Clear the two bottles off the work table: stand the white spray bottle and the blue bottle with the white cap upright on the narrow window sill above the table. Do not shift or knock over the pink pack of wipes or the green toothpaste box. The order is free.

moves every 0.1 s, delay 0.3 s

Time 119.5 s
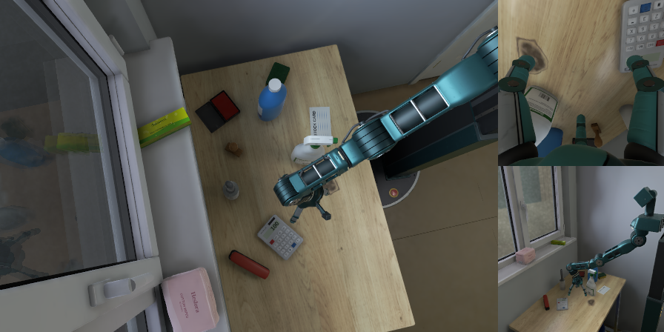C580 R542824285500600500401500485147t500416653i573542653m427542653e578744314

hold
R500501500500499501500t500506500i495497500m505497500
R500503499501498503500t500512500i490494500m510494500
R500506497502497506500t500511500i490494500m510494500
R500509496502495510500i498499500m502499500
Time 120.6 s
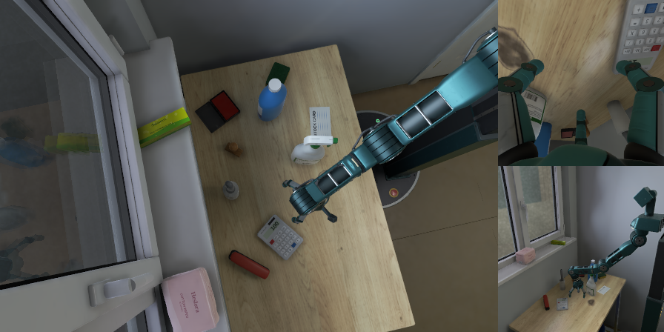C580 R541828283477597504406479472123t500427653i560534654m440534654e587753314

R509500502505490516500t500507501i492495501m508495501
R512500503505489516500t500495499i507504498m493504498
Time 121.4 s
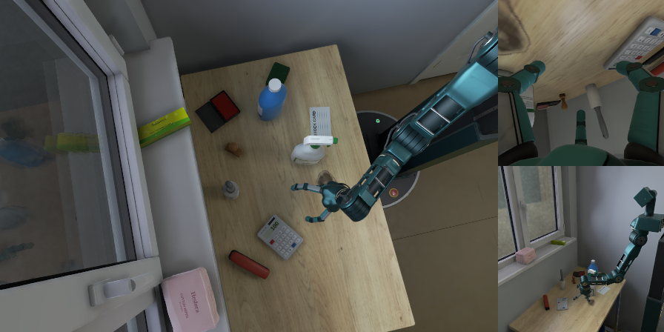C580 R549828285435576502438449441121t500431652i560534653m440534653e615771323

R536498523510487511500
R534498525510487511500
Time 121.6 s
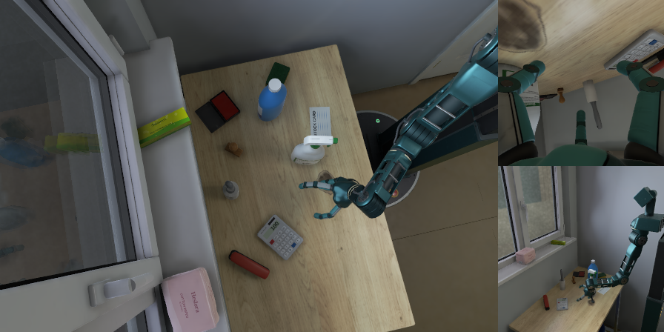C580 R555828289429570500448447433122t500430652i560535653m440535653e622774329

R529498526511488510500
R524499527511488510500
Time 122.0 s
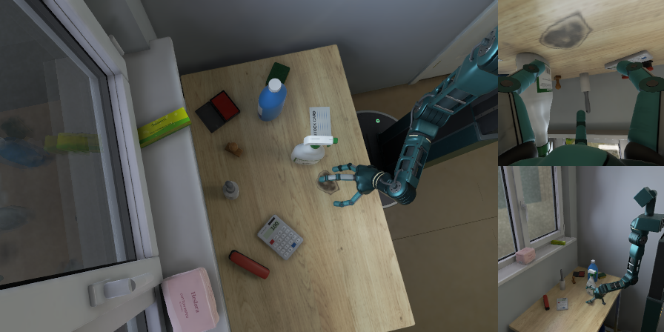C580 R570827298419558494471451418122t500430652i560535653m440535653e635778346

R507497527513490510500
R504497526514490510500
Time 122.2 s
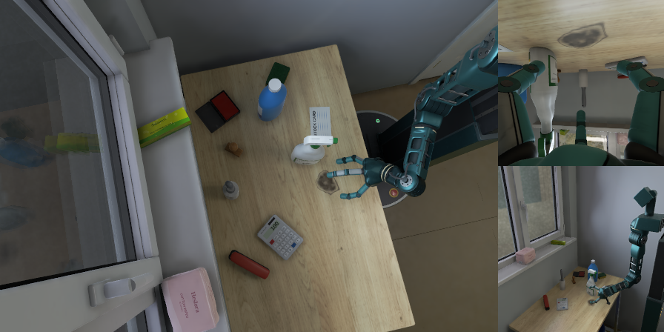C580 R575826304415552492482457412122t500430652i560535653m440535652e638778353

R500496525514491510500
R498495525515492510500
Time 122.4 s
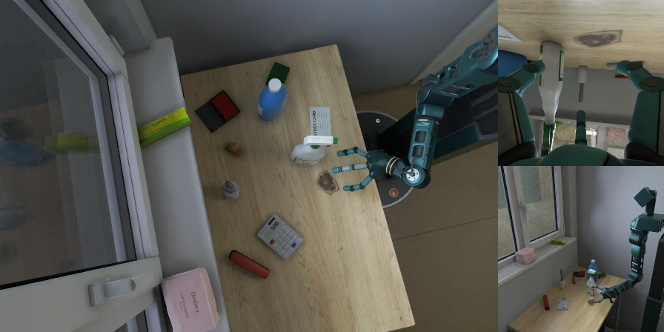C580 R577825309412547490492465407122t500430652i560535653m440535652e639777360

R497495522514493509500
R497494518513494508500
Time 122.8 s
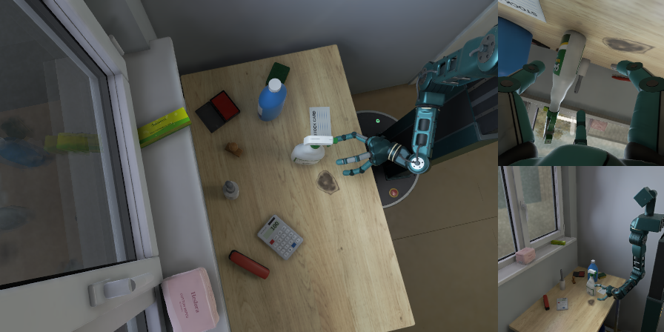C580 R577823320408537487508485401122t500430652i560535653m440535652e639775370

R499498504504499502500
hold
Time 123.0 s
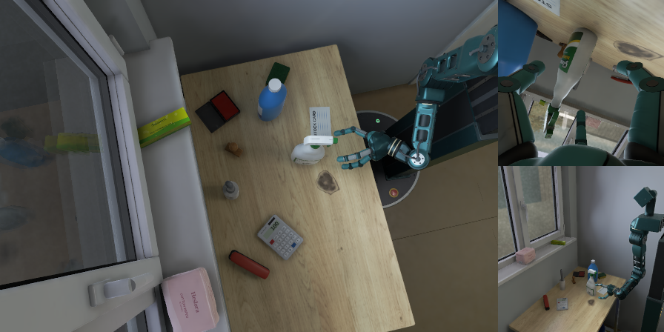C580 R576822323407533486513495401122t500430652i560535653m440535652e640775373

R500500500
hold
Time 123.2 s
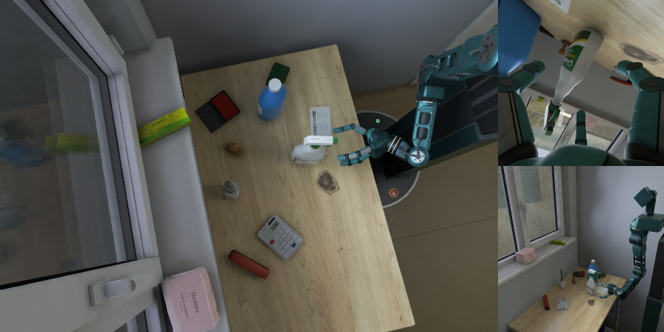C580 R576821325406532485515499401122t500430652i560535653m440535652e640774375

hold
R497501500
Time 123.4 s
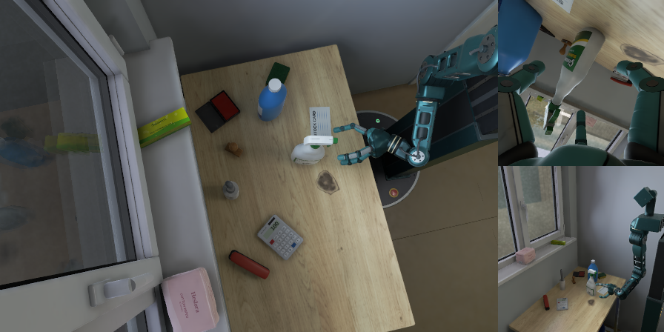C580 R576821325406531486515500401122t500430652i560535653m440535652e640774375

R492502500500500501500
R484504498
R476507496
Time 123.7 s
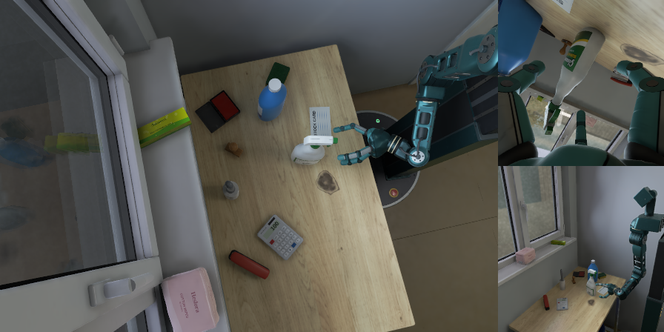C580 R576821325406531486515500401122t500430652i560535653m440535652e640774375

R470509494
R466511494
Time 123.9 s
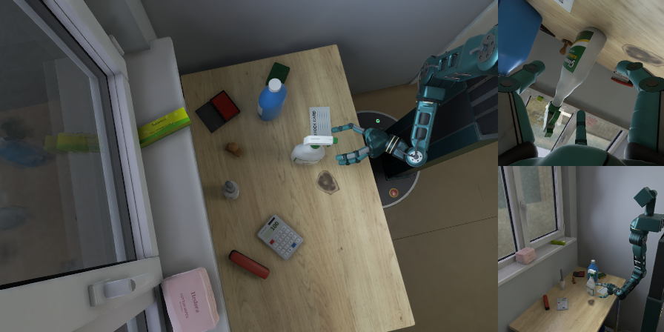C580 R574822325406531486515500401122t500430652i560535653m440535652e641774374

R468510495
R473508496
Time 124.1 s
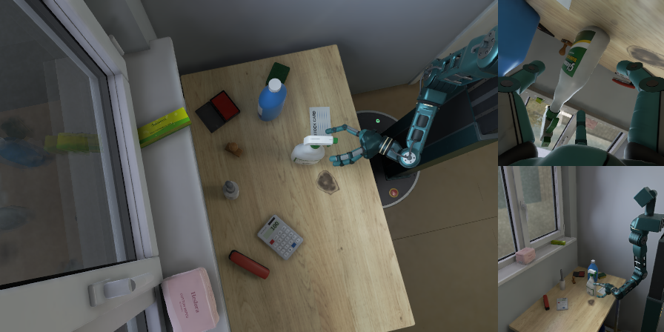C580 R568823324406530486515500401122t500430652i560535653m440535652e643775371

R480506496
R486505498
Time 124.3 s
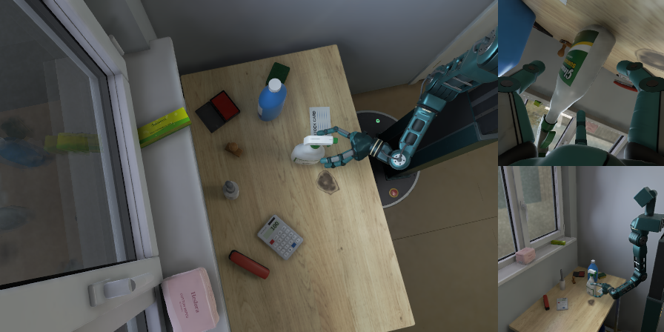C580 R561826323406530486515500401122t500430652i560535653m440535652e645776366

R492503499
hold
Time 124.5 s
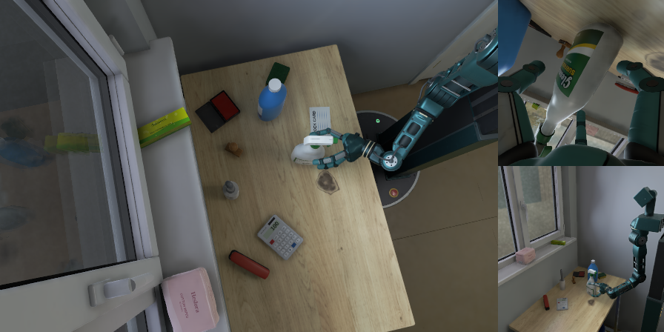C580 R555827322406530486515500401122t500430652i560535653m440535652e644777361

R499500499
hold
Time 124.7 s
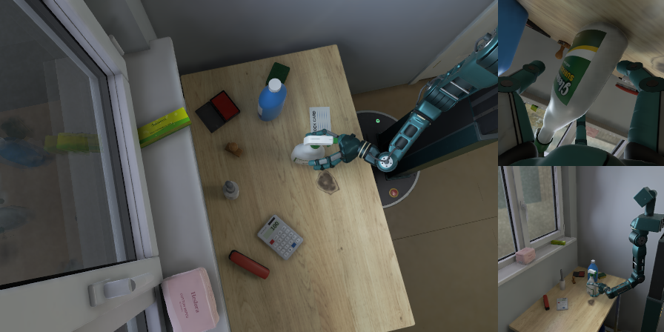C580 R553828322406531486515500401122t500430652i560535653m440535652e644777359

Rt500502500i498499500m502499500
Rt500523501i484491501m516491501
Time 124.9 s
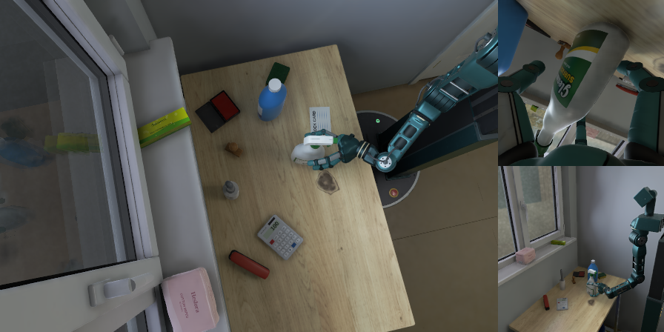C580 R552828322406531486515500401122t500430652i560535653m440535652e643777358

Rt500523502
Rt500520502i489494503m511494503
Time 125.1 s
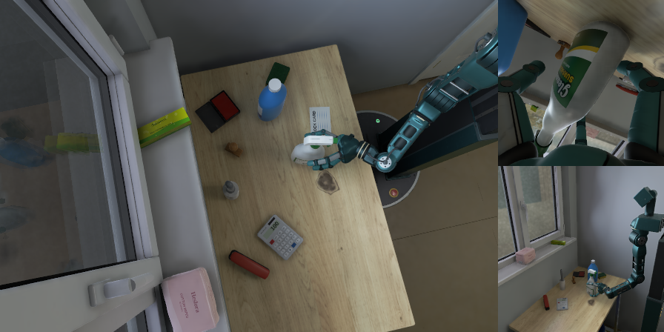C580 R552828322406531486515500401122t500430652i560535653m440535652e643777358

Rt500527494i491495502m509495502
Rt500529492i491495502m509495502
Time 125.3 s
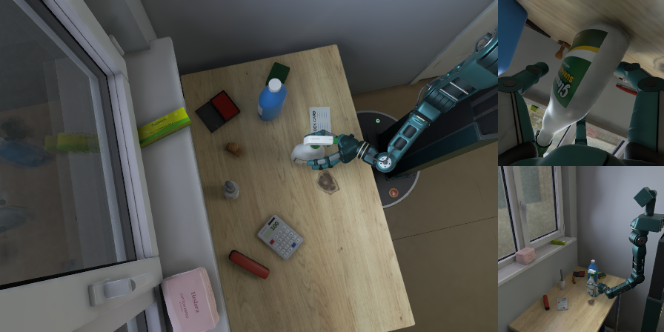C580 R552828322406531486515500401102t500442653i553530653m447530653e643777358

Rt500527491i490494501m511494501
R501501500500500500500i488493501m511494501
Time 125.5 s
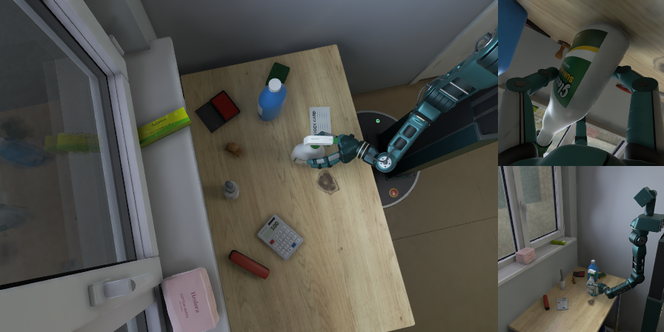C580 R552828322406531486515500401085t500453655i546527654m454527655e643777358

Rt500522493m512493500
hold
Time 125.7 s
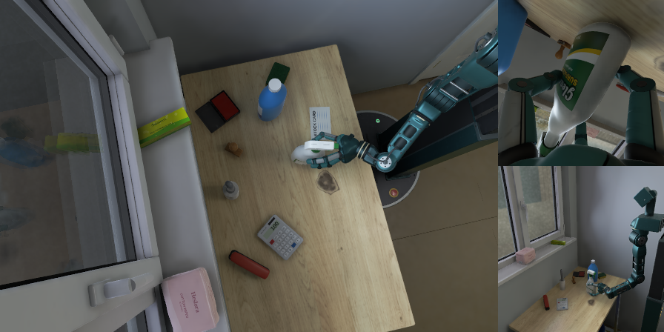C580 R552828322406530486515500401079t500460653i548528656m457525656e643777358

hold
R500501500
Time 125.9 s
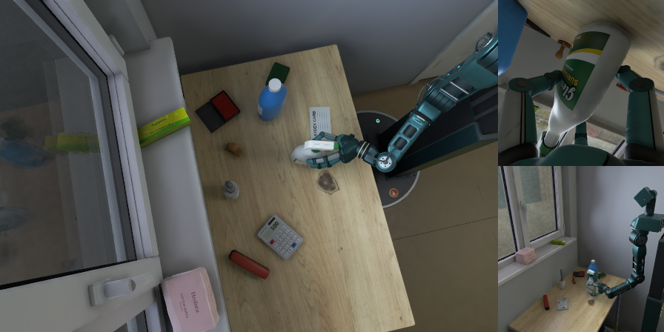C580 R552828322406530486515500401079t500460652i548528656m457525657e643777358

R500496500
R499488500
R496476498
R491464496
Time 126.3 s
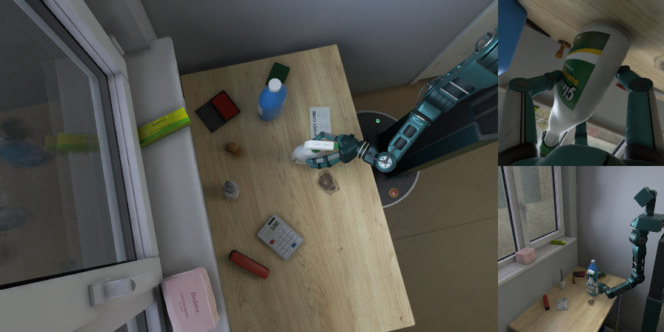C580 R552828322406530486515500401079t500460652i548528656m458524657e643777358

R484455494500501501500
R476450491500502501500
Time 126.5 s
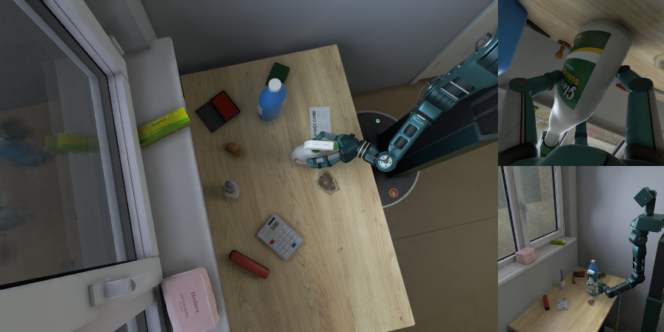C580 R552827322406531486515500401079t500460652i548528657m458524657e644777359

R470450488500502501500
R469451487500502501500
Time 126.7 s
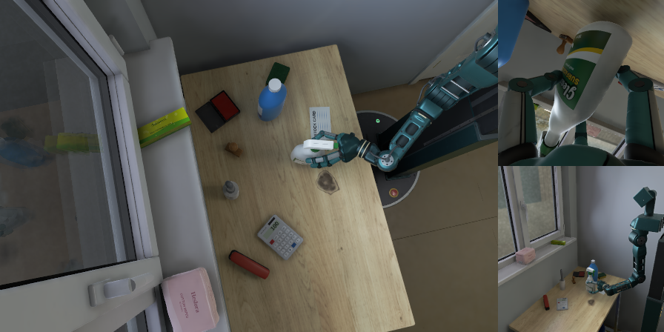C580 R550820321406531486515500401079t500460652i548528657m458524657e645777360

R469451487500502501500
R470451488500502501500
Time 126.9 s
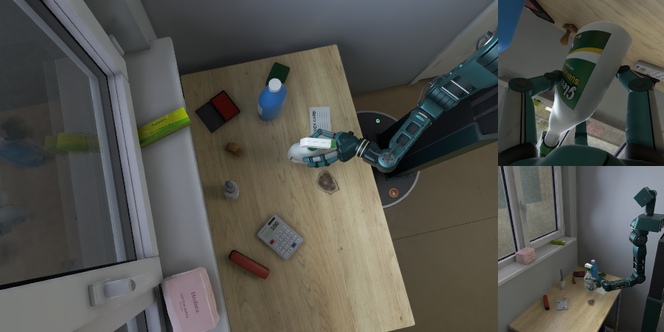C580 R546810319406531487514500401079t500460652i548528657m458524657e644777358

R470450489
R470450489499502501500
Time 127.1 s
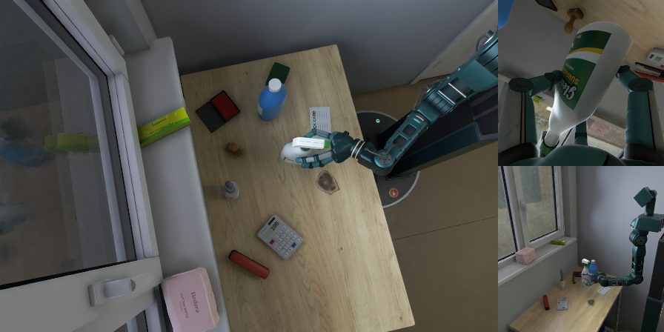C580 R539800317406532488513500401079t500460652i548528657m458524657e641778354

R470451489
R470451488500502501500
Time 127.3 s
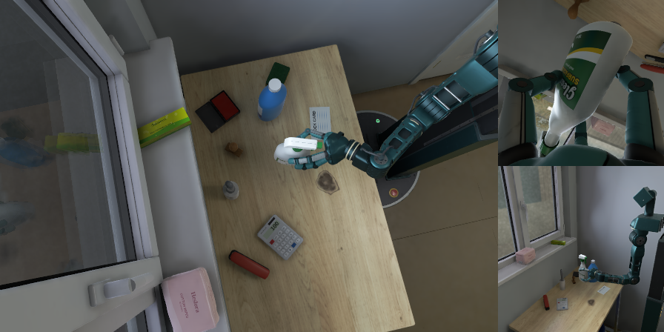C580 R532790314406532490511500401079t500460652i548528657m458524657e636778349

R470451489
R470450489500501501500
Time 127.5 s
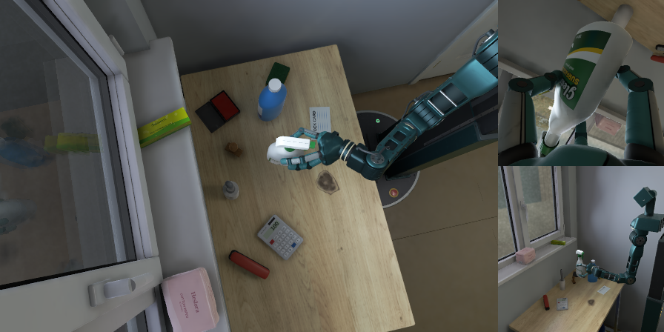C580 R526780312406532491510500400079t500460652i548528657m458524657e630777343

R471451490500501501500
R471451489500501501500
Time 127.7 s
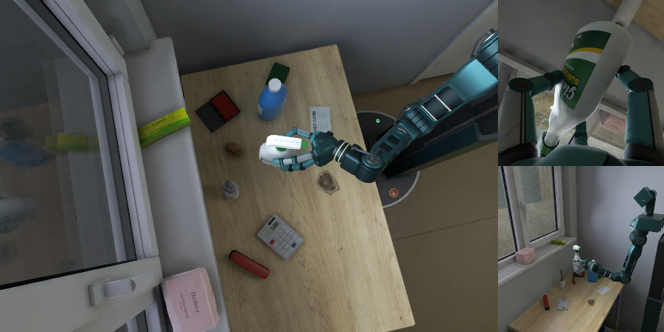C580 R519771310405532492509500400079t500460652i548528657m458524657e622776337

R471450490500501501500
R471449490500501501500
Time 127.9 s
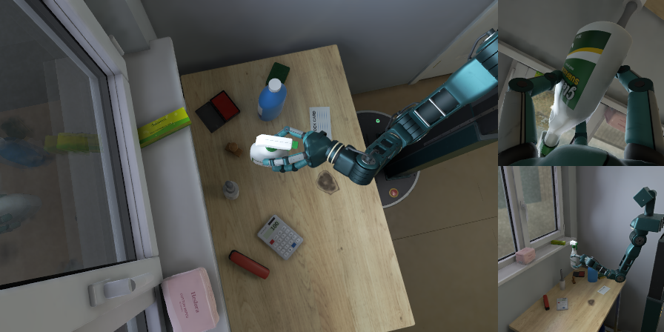C580 R512760307405532493508500400079t500460652i548528657m458524657e614773331

R471449489500501501500
R471451490500502501500
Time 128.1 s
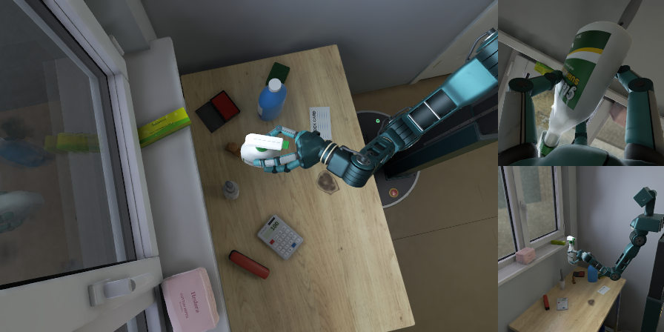C580 R507753306405532493507500400079t500460652i548528657m458524657e605768325

R473454491
R476460493
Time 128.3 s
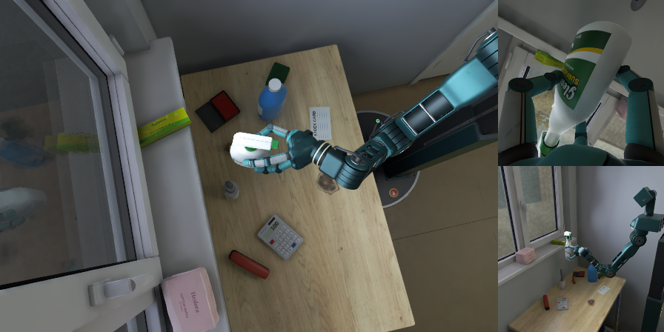C580 R499740303405531494506500400079t500460652i548528657m458524657e597762320

R482472495
R488482498
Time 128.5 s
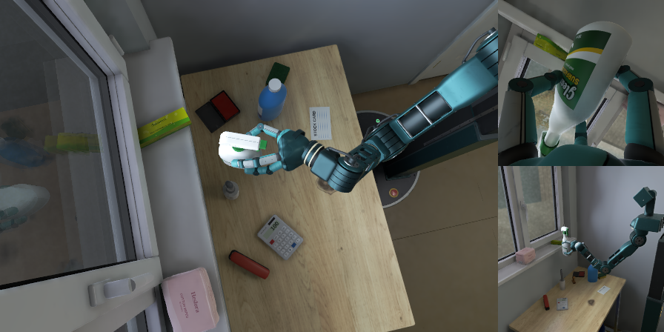C580 R492731301405532495505500400079t500460652i548528657m458524657e589755315

R495491499
hold
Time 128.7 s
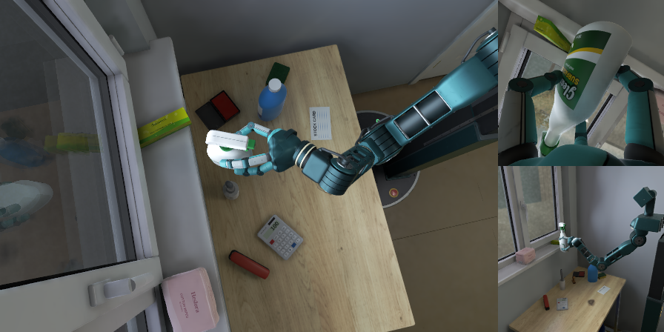C580 R487722299405532496504500400079t500460652i548528657m458524657e583748312

hold
hold
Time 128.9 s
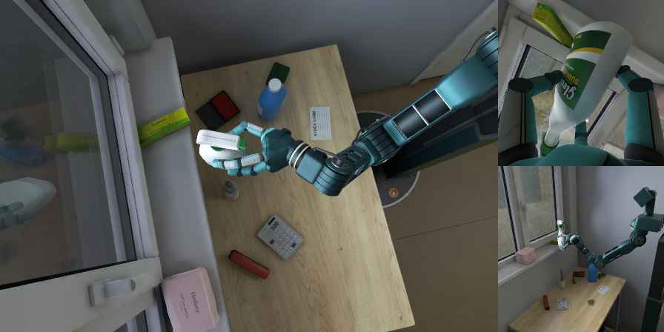C580 R484719299405532496504500400079t500460652i548528657m458524657e580745311

R502498501500500501500
R501498501
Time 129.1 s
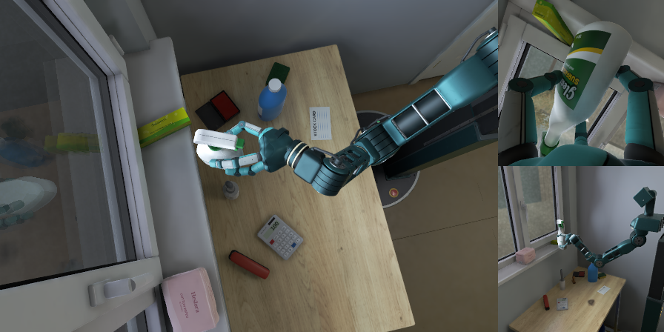C580 R483718298405531496504500400079t500460652i548528657m458524657e580744311

R495498500
R487499499499500501500
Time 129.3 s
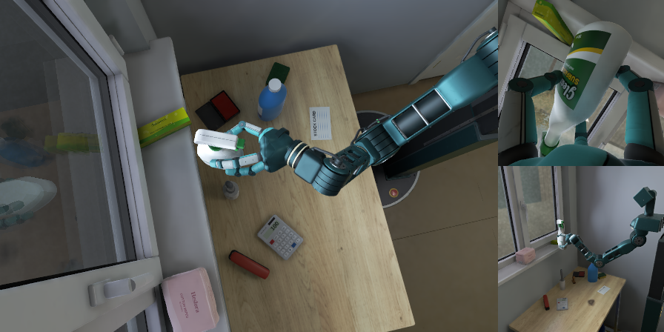C580 R483718298405531496504500400079t500460652i548528657m458524657e580744311

R475502498499501501500
R465503496499501502500
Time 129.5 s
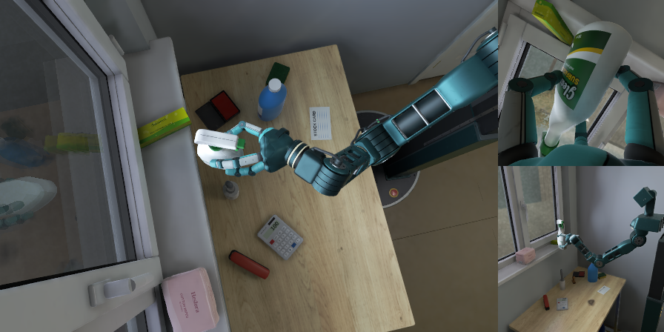C580 R483718298405531496504500400079t500460652i548528657m458524657e580744311

R458503496498501502500
R456502496
